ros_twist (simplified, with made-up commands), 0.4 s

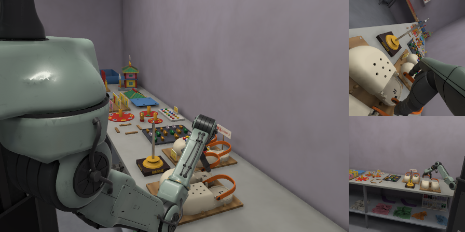R 128 709 117, 28 29 -92, -70 72 1, 62, tips 19 0 150, 19 109 151, 8 54 76, -14 51 67. Base. Camera 358 -283 667, -32 89 -33, 94 35 4

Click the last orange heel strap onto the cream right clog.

twist: {linear: {x: -0.028, y: 0.008, z: -0.056}, angular: {x: 0.01, y: -0.02, z: 0.00}}
gripper: {position: 0.049}
thumb: {thumb_x: 0.000, thumb_y: 0.000, thumb_z: 0.000}
index: {index_x: 0.000, index_y: 0.000, index_z: 0.000}
middle: {middle_x: 0.000, middle_y: 0.000, middle_z: 0.000}
ring: {ring_x: 0.000, ring_y: 0.000, ring_z: 0.000}
cmd_vel: {linear: {x: 0.000, y: 0.000}, angular: {z: 0.000}}
